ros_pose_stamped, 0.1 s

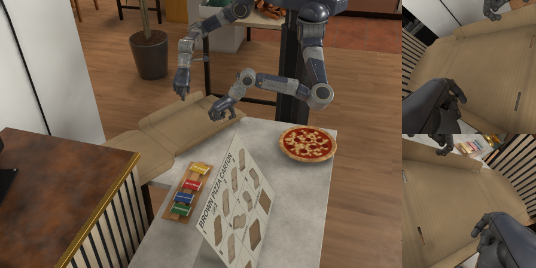R 500 -167 60, 0 -5 -100, 78 62 -3, 34, tips 20 14 113, 15 83 114, 6 44 74, -10 40 66, -21 39 59. L 496 101 59, 0 5 -100, -79 61 3, 35, tips 20 -14 114, 15 -83 114, 6 -44 74, -10 -41 66, -21 -39 60. Base. Camera 1433 1200 1121, -47 -63 -62, -78 63 -5
right_pose: {position: {x: 0.4995, y: -0.1674, z: 0.0601}, orientation: {x: 0.433, y: 0.901, z: -0.020, w: 0.012}}
right_gripper: {position: 0.0342}
right_thumb: {thumb_x: 0.0202, thumb_y: 0.0139, thumb_z: 0.1134}
right_index: {index_x: 0.0150, index_y: 0.0826, index_z: 0.1145}
right_middle: {middle_x: 0.0059, middle_y: 0.0437, middle_z: 0.0742}
right_ring: {ring_x: -0.0101, ring_y: 0.0397, ring_z: 0.0659}
right_little: {little_x: -0.0214, little_y: 0.0389, little_z: 0.0592}
left_pose: {position: {x: 0.4960, y: 0.1009, z: 0.0594}, orientation: {x: -0.442, y: 0.897, z: 0.023, w: 0.013}}
left_gripper: {position: 0.0347}
left_thumb: {thumb_x: 0.0199, thumb_y: -0.0138, thumb_z: 0.1136}
left_index: {index_x: 0.0151, index_y: -0.0832, index_z: 0.1144}
left_middle: {middle_x: 0.0061, middle_y: -0.0438, middle_z: 0.0740}
left_ring: {ring_x: -0.0096, ring_y: -0.0405, ring_z: 0.0663}
left_little: {little_x: -0.0215, little_y: -0.0388, little_z: 0.0598}
base: {forward: 0.0000, left: 0.0000, turn_left: 0.000}

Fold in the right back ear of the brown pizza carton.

right_pose: {position: {x: 0.5001, y: -0.1676, z: 0.0595}, orientation: {x: 0.434, y: 0.901, z: -0.021, w: 0.012}}
right_gripper: {position: 0.0367}
right_thumb: {thumb_x: 0.0157, thumb_y: 0.0113, thumb_z: 0.1134}
right_index: {index_x: 0.0145, index_y: 0.0825, index_z: 0.1143}
right_middle: {middle_x: 0.0059, middle_y: 0.0437, middle_z: 0.0741}
right_ring: {ring_x: -0.0103, ring_y: 0.0400, ring_z: 0.0660}
right_little: {little_x: -0.0211, little_y: 0.0388, little_z: 0.0590}
left_pose: {position: {x: 0.4968, y: 0.1009, z: 0.0589}, orientation: {x: -0.442, y: 0.896, z: 0.025, w: 0.013}}
left_gripper: {position: 0.0373}
left_thumb: {thumb_x: 0.0160, thumb_y: -0.0108, thumb_z: 0.1132}
left_index: {index_x: 0.0151, index_y: -0.0832, index_z: 0.1145}
left_ring: {ring_x: -0.0096, ring_y: -0.0407, ring_z: 0.0663}
left_little: {little_x: -0.0214, little_y: -0.0388, little_z: 0.0597}
base: {forward: 0.0001, left: 0.0000, turn_left: 0.000}
